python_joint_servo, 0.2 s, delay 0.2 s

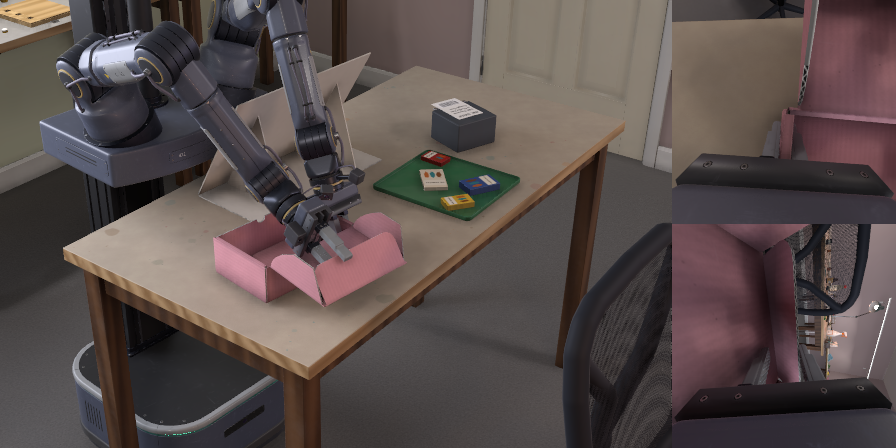R joints 1 68 5 90 -161 49 56, 694 -142 902, 91 -6 -41, 41 -3 91, 40. L joints -33 72 -22 86 -27 12 47, 569 10 821, 38 -2 -93, -7 -100 0, 9. Torso joints 587. Base. Camera 1762 -1329 1897, -58 64 -50, 74 67 0
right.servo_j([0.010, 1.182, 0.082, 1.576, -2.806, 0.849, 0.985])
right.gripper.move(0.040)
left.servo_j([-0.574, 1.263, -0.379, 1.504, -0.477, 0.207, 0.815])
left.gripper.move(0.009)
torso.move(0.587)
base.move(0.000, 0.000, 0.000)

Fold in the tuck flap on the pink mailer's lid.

right.servo_j([-0.052, 1.060, 0.049, 1.604, -2.588, 0.664, 0.842])
left.servo_j([-0.594, 1.289, -0.409, 1.507, -0.469, 0.169, 0.843])
left.gripper.move(0.007)
